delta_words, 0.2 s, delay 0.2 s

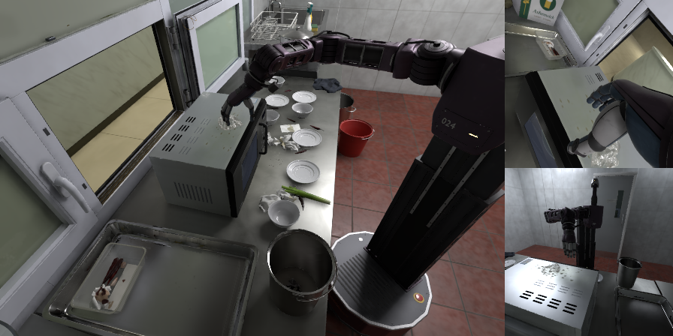R -50 458 702, 1 100 0, -98 0 -21, 65, tips 12 1 104, 17 78 105, 3 78 105, -11 78 102, -23 76 91. Camera 1598, -2 69 72, 100 2 0

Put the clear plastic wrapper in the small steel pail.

R left 35 up 2 away 86 cw 10 close 1t500501500i500500500m500500500r500500500l499503498
